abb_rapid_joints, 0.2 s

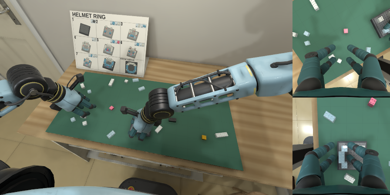R joints 104 9 -120 112 86 -38 103, 335 94 848, 2 38 -93, 100 -1 2, 30, tips 19 -23 131, 19 23 131, -19 22 131, -19 -22 131. L joints -42 71 38 141 -105 75 -84, 367 296 909, 32 -20 -93, -53 -85 0, 27, tips 19 22 131, 19 -21 131, -19 -21 131, -19 21 131. Torso joints 664. Base. Head 10 53. Camera 125 15 1355, 59 10 -80, 17 -98 0
T_ROB_R: MoveAbsJ [103.9,9.2,-119.7,112.1,86.5,-38.1,103.2], vmax, fine, tool0;
T_ROB_R: g_MoveTo 29.5;
T_ROB_R: Set_thumb [18.6,-23.1,131.2];
T_ROB_R: Set_index [18.6,22.7,131.1];
T_ROB_R: Set_middle [-18.6,22.0,131.1];
T_ROB_R: Set_ring [-18.6,-21.9,131.1];
T_ROB_L: MoveAbsJ [-42.2,71.1,38.0,140.6,-105.4,75.1,-84.2], vmax, fine, tool0;
T_ROB_L: g_MoveTo 27.0;
T_ROB_L: Set_thumb [18.6,21.8,130.9];
T_ROB_L: Set_index [18.6,-21.4,131.3];
T_ROB_L: Set_middle [-18.6,-21.4,131.3];
T_ROB_L: Set_ring [-18.6,21.4,131.3];
Set_torso [663.6];
Set_base [0.0,0.0,0.0];
Set_head [10.0,53.4];

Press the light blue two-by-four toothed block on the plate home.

T_ROB_R: MoveAbsJ [104.5,9.6,-119.0,112.6,87.3,-38.6,103.0], vmax, fine, tool0;
T_ROB_R: g_MoveTo 27.6;
T_ROB_R: Set_thumb [18.6,-22.5,131.1];
T_ROB_R: Set_index [18.6,21.7,131.1];
T_ROB_R: Set_middle [-18.6,22.1,131.1];
T_ROB_R: Set_ring [-18.6,-22.2,131.0];
T_ROB_L: g_MoveTo 27.3;
T_ROB_L: Set_thumb [18.6,21.6,131.3];
T_ROB_L: Set_index [18.6,-21.8,131.3];
T_ROB_L: Set_middle [-18.6,-21.8,131.3];
T_ROB_L: Set_ring [-18.6,21.8,131.3];
Set_base [-0.1,-0.2,0.0];
Set_head [10.1,53.4];
